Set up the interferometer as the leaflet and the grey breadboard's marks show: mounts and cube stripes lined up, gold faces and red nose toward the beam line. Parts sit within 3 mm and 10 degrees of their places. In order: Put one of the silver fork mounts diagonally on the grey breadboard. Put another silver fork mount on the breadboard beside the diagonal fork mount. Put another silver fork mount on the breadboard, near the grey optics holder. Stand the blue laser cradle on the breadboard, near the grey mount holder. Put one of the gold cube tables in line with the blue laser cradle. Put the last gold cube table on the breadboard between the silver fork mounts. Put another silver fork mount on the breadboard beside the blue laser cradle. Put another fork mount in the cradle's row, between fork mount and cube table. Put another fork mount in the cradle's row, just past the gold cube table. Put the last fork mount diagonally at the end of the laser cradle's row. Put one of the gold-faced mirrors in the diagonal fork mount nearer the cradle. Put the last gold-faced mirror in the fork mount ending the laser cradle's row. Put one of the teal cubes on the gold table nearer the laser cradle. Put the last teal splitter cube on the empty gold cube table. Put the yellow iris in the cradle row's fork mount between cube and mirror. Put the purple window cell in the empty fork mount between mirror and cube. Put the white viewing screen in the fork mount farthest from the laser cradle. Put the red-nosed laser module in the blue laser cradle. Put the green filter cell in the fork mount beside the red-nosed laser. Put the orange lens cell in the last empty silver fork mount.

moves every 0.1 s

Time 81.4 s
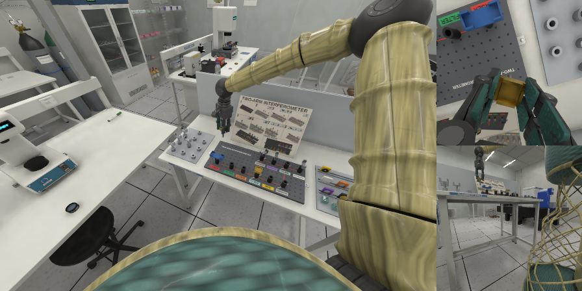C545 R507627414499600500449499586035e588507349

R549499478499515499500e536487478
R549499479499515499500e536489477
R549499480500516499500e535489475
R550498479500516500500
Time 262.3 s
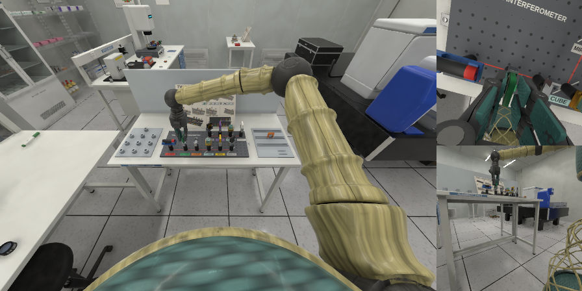C545 R446637407500600499600500501026e554541368

hold
R500497500
R500492500
R500483500500500500515
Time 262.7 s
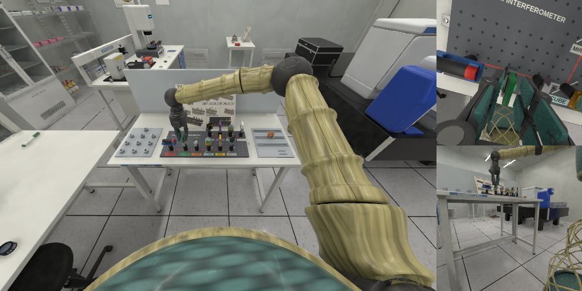C545 R446635407500600499600500501025e554540368

R502472499500501500500e505486496
R509469501500503500500e511484495
R519475504500506500500e518486495
R532486507500510500500e527490495
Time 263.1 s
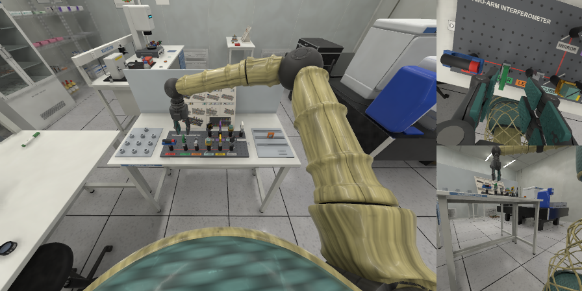C545 R450624408500600499600500496040e559534366

R543496509500513500500e536492494
R550502510500515500500e540496494
R552502510500516500500e541498493
R553502510499516500500e541497491
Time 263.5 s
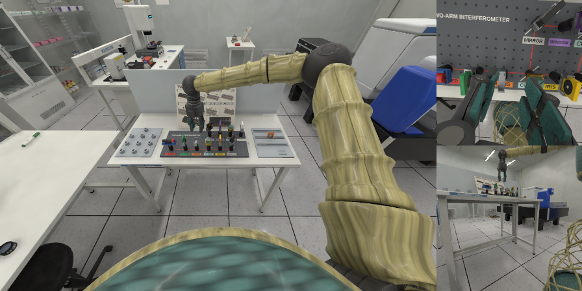C545 R471624412499600500597501474040e576532363

R552502510499516500500e539498490
R552503510500516499500e537499489
R552503510500516499500e536499488
R552502511500516499500e535499487
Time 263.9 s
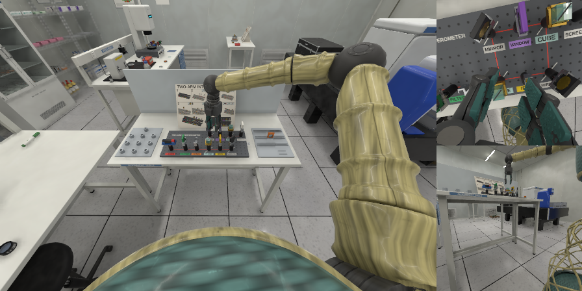C545 R493625417499600499588500452040e593531358

R552502511500516500500e535500486
R552503510500516500500e534501486
R552502510500516499500e533502485
R552503511500516499500e531502485
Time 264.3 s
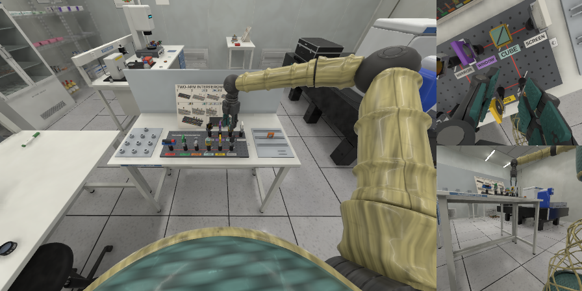C545 R516626422499600500573500432040e608531352

R552503511500516500500e529503485
R552502511500516500500e529503484
R552503510500516499500e527504484
R552502510500516499500e525504485
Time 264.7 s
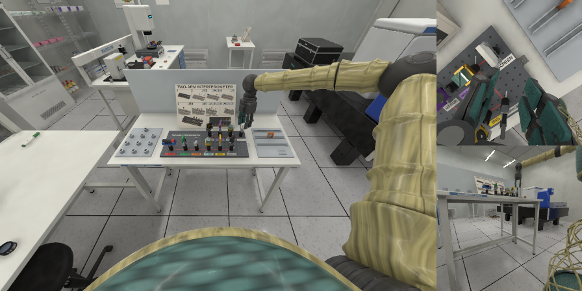C545 R536627426499600500558501418040e621533345

R552502510500516499500e525505484
R552502510500516499500e523506485
R552503510500516500500e521505485
R551503511500516500500e519505486
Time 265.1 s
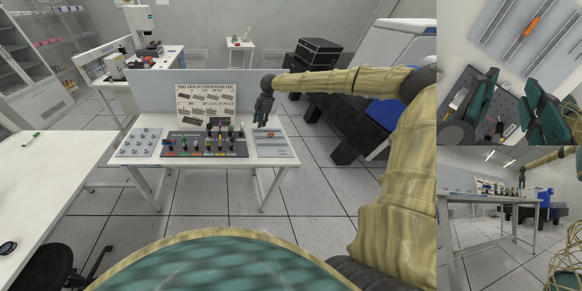C545 R562628431499600500533500406040e631535338

R551504510500516499500e517506488
R545510509500515499500e514508491
R535519507500513499500e509509495
R524528505500511499500e505513500
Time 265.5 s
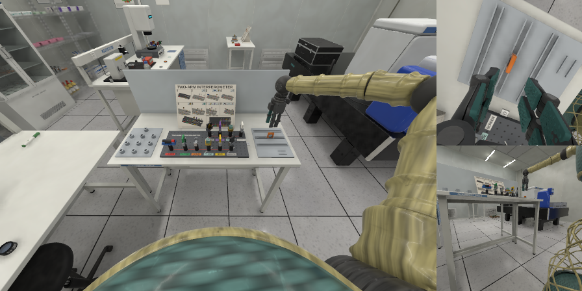C545 R582633435499600500511500401040e637539335

R511534502500507499500
R503530501501504500500
R500521500
R499511499
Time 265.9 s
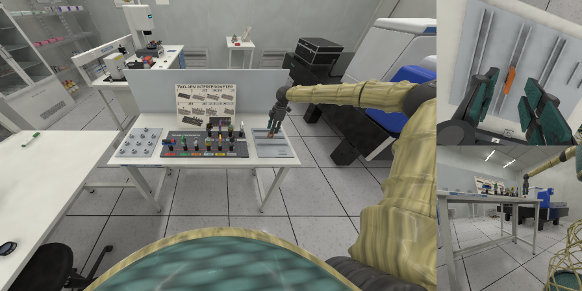C545 R585646436499600500504500400040e637544336

hold
hold
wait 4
R499499500
hold
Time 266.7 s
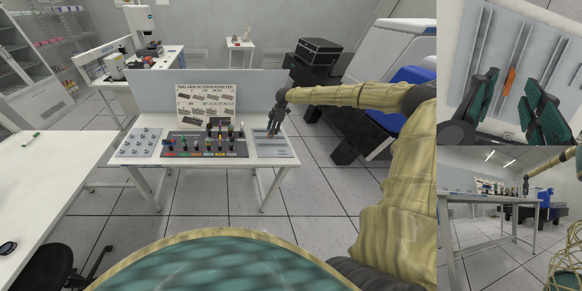C545 R585647436500600500504500400040e637544336

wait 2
R499503500500501500500
R500507500500502500500
R500513500500502499500e499508503
R500516500
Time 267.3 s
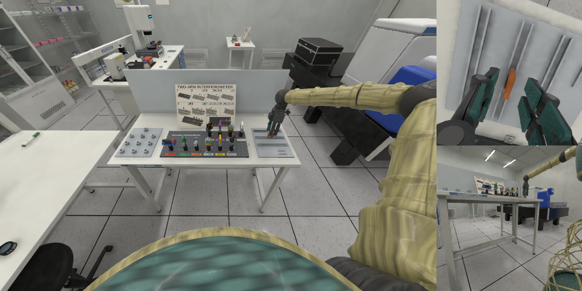C545 R585650436500600500502500400040e636546337

R499515499500501500500
R499510499
hold
R500500500
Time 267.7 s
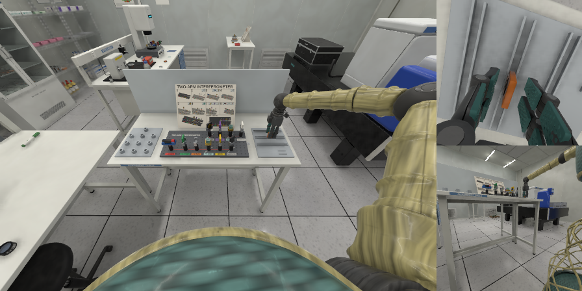C545 R585655436500600500501500400040e636547338

R500499500500500500460
hold
hold
hold
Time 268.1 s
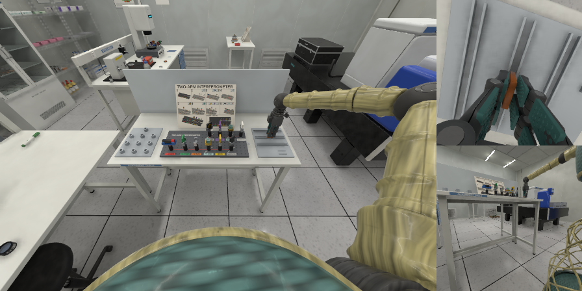C545 R585655436500600500501500400009e636547338

hold
hold
hold
R499494500
R499487499
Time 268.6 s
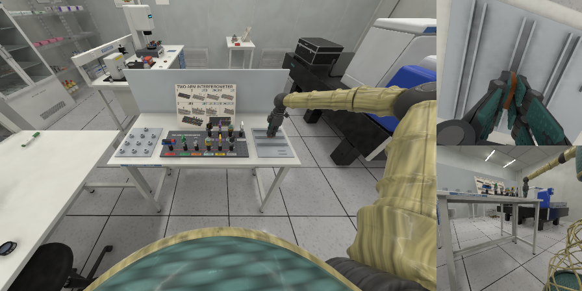C545 R585654436500600500501500400008e636547338

R499475499500499500500
R499465499500497500500e505488492
R499454500500492500500e505486491
R498450499499487500500e504484491
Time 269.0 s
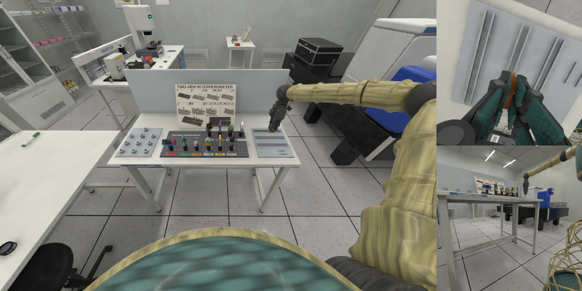C545 R585640436500600500507500400008e638542335

R490453498499485500500e500484494
R480463496500486499500e496485498
R467477492500485499500e491488503
R456486490500484500500e487490508
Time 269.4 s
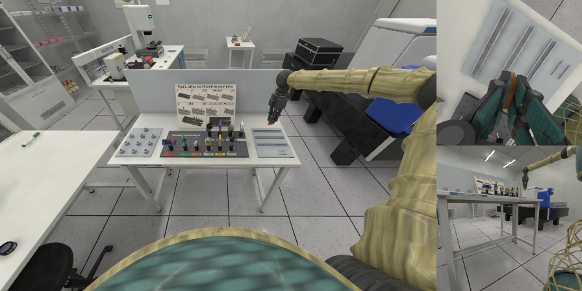C545 R577624434500600500529500404008e636536334

R449493488499484500500e483493512
R447496488499483500500e481494514
R447498488500483500500e480494514
R446498488500483501500e479494514
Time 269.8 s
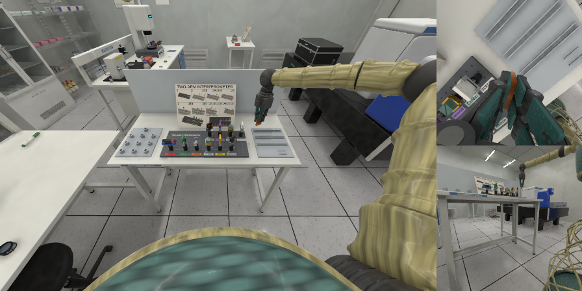C545 R555622429501600500552500414008e628532339

R447498487500483501500e478496515
R447497487500483500500e477496515
R447496487500483500500e475495515
R448498487500483501500e473496515
